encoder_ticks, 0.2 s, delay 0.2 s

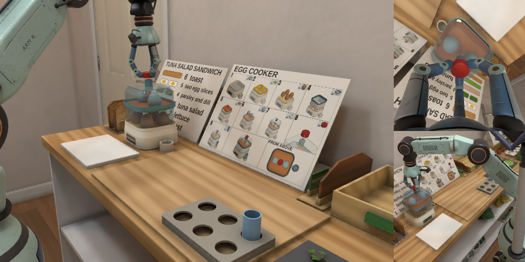R joints -32 35 54 -7 85 -65, 525 297 240, 3 -4 -100, -11 99 -5, 30, tips 0 -22 146, 21 13 146, -19 11 146. Torso joints 280. Base. Camera -43 -716 395, 58 76 -30, 80 -60 0
1689,2443,2658,1967,3014,1314,30,0,-22,146,21,13,146,-19,11,146,280,0,0,2048

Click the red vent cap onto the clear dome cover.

1695,2452,2672,1975,2999,1309,15,0,0,135,-7,-4,129,8,-4,129,280,0,0,2048
